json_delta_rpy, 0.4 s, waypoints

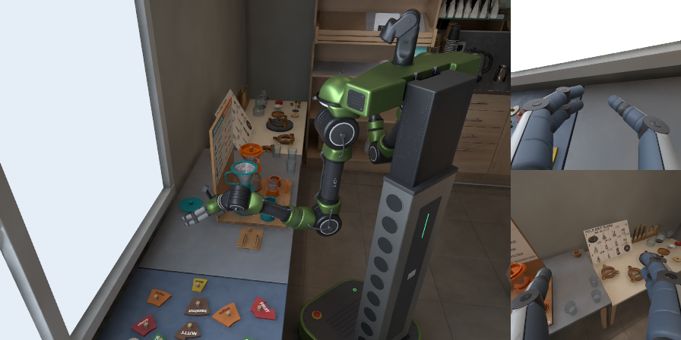R 597 -219 397, 85 40 -34, 42 -91 0, 126, tips 0 -75 146, 12 74 147, -12 74 147. L 383 636 161, 44 78 -45, 72 -61 -34, 34, tips 0 26 146, 12 -25 146, -12 -25 147. Base. Camera -706 1101 1075, 70 -49 -52, -58 -81 -1

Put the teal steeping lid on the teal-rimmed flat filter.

{"right": {"position": {"x": -0.1, "y": -0.6, "z": -0.1}, "rotation": {"roll": 0.1, "pitch": 0.0, "yaw": 0.0}, "thumb": {"thumb_x": 0.0, "thumb_y": 0.1, "thumb_z": 0.0}}, "left": {"position": {"x": 38.8, "y": 5.1, "z": -34.9}, "rotation": {"roll": -0.6, "pitch": -0.1, "yaw": -19.8}, "grip": 0.26, "thumb": {"thumb_x": 0.0, "thumb_y": -0.6, "thumb_z": -0.1}, "index": {"index_x": 0.0, "index_y": 0.5, "index_z": -0.1}, "middle": {"middle_x": 0.0, "middle_y": 0.5, "middle_z": -0.1}}, "base": {"forward": -0.1, "left": 0.2, "turn_left": 0.0}}
